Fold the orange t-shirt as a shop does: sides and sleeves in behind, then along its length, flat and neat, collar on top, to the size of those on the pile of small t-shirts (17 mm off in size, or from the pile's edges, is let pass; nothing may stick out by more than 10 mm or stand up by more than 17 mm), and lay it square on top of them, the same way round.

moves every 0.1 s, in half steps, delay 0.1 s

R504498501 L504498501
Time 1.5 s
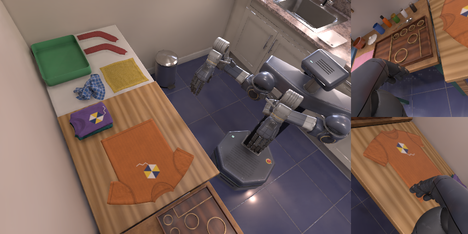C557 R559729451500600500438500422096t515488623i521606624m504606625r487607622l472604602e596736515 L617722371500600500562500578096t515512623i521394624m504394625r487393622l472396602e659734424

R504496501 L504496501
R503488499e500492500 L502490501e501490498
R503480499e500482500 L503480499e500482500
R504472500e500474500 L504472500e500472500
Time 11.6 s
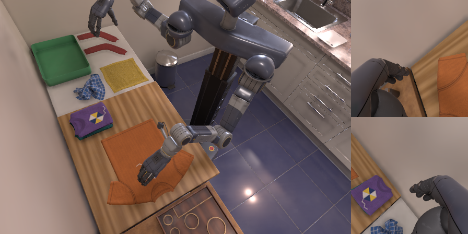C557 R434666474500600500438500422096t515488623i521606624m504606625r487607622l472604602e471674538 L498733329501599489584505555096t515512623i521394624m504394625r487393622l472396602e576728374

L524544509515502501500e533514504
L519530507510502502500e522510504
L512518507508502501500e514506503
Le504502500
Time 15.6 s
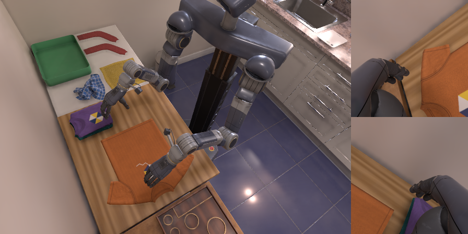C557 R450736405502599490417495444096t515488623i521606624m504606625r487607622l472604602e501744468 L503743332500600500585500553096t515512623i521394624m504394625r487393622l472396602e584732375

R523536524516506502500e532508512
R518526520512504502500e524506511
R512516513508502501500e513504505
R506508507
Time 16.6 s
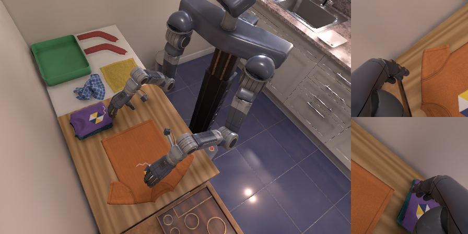C557 R454743410500600500415500447096t515488623i521606624m504606625r487607622l472604602e507745470 L503743332500600500585500553096t515512623i521394624m504394625r487393622l472396602e584732375

R503498503
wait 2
R502498501
hold
Rt500503501i500497501m500497500r500497500l500498501 Lt500497501i500503501m500503500r500503500l500502501
R498508499t500511501i500489501m500488500r500488500l500491504 L499506497t500489501i500511501m500512500r500512500l500509504
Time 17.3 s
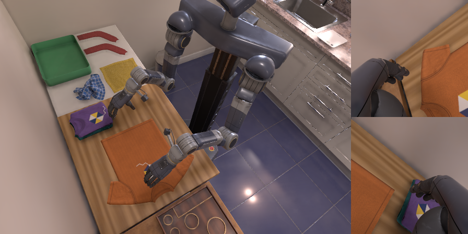C557 R454743410500600500415500447096t515488623i521605624m504606625r487606622l472604602e507745470 L503743332500600500585500553096t515512623i521395624m504394625r487394622l472396602e584732375

R493518495t500512501i500489501m500488500r500488500 L494516493t500488501i500511501m500512500r500512500
R490524492t500512500i500488500m500488500r500489500 L490526492t500487500i500512500m500512500r500512500
R489528489t500511500i500489500m500488500r500488500l501494503 L489530489t500489500i500511500m500512500r500512500l501506503
R487532489t500512500i500489500m500488500r500488500l501487503 L488532487t500488500i500511500m500512500r500512500l501513503
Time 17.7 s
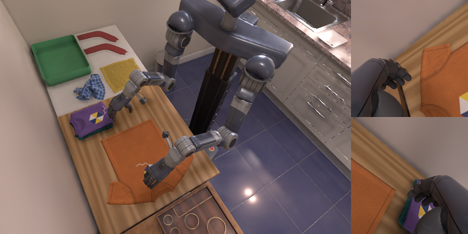C557 R452748408500600500416500447073t515503624i521590626m504591625r488591622l472595607e508746471 L501748329500600500585499553072t515496624i521410626m504409625r488409622l472405607e584732375

R487536489t500507500i500489500m500489500r500489500 L486534486t500493500i500511500m500511500r500511500
R488538487t500505500i500496500m500495500r500495500l500492501 L486536486t500495500i500504500m500505500r500505500l500508501
R486538486t500504500i500496500m500496500r500497500l500497500 L487538484t500496500i500504500m500504500r500503500l500503500
R484540485t500504500 L485540484t500498500i500501500m500501500
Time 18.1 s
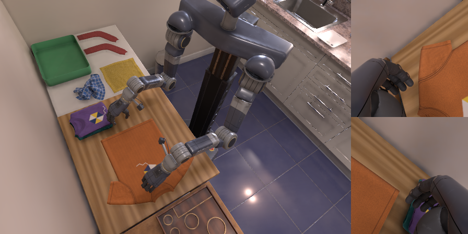C557 R449756405500600500415500447056t515511624i521581626m504581625r488581622l473583609e509746472 L498756326501600501585499553055t515489624i521419626m504419625r488419622l473417609e583732375

R484542485t500505500i500496500l500499500 L483542483t500489499i500507499m500503499l500501500
R484542485t500501500i500499500r500499500 L483542483t500498500i500502500m500501500
R484542485 L485540484i500499500
R484540485i500501500 L486540482t500504500i500497500
